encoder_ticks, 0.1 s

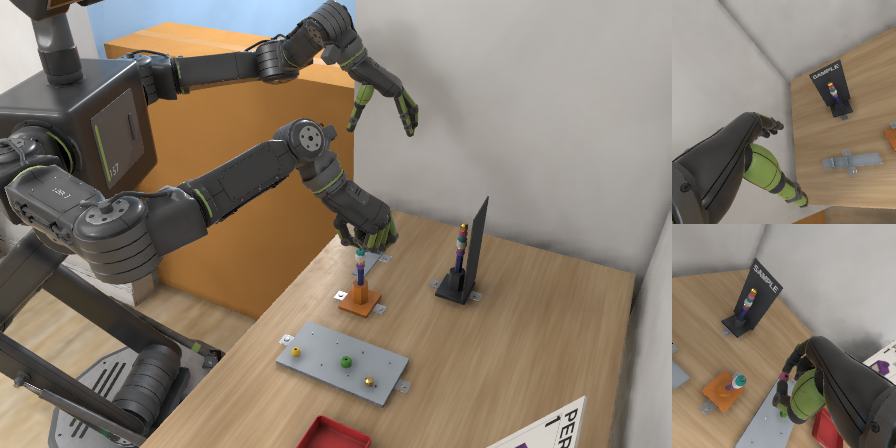R joints 95 37 -86 92 -119 79 -117, 597 -169 945, 1 0 -100, 99 -12 1, 3, tips 18 33 106, 18 59 108, 6 44 64, -10 42 58, -22 41 52. L joints 91 23 -61 82 56 -97 48, 597 107 1046, 0 0 -100, -100 0 0, 96, tips 15 12 123, 21 -106 124, 4 -106 125, -13 -107 122, -28 -104 102. Torso joints 323. Base. Camera 660 -936 1515, -12 82 -56, 99 14 -1
3127,2474,1071,3090,695,2944,714,3,18,33,106,18,59,108,6,44,64,-10,42,58,-22,41,52,3089,2312,1357,2978,2683,945,2593,96,15,12,123,21,-106,124,4,-106,125,-13,-107,122,-28,-104,102,323,0,0,2048

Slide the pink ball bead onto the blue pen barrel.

3129,2434,1073,3102,697,2954,729,0,18,35,105,19,55,107,7,44,64,-11,42,58,-21,40,53,3089,2312,1358,2978,2683,945,2593,96,15,12,123,21,-106,124,4,-106,125,-13,-107,122,-28,-104,102,323,0,0,2048
